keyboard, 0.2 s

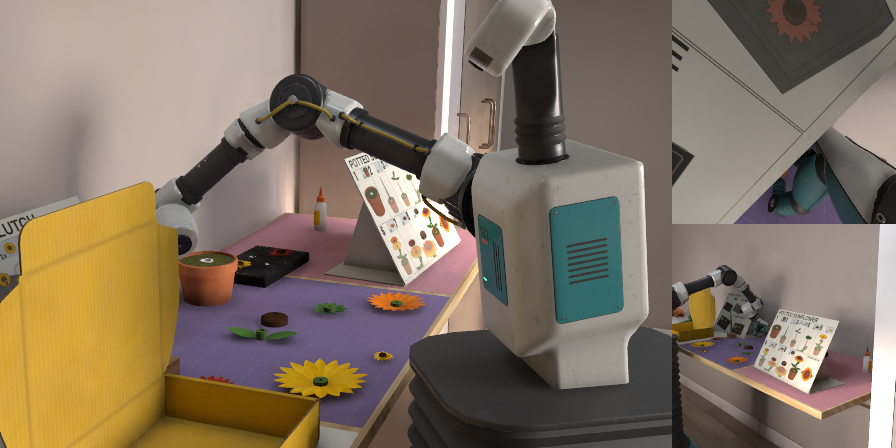R -370 564 1441, 0 100 0, -95 0 30, 27, tips 16 18 107, 16 76 108, 6 43 74, -10 40 66, -22 39 59. Base. Camera 573, 0 24 97, 100 -2 0

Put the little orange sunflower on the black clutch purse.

> f9
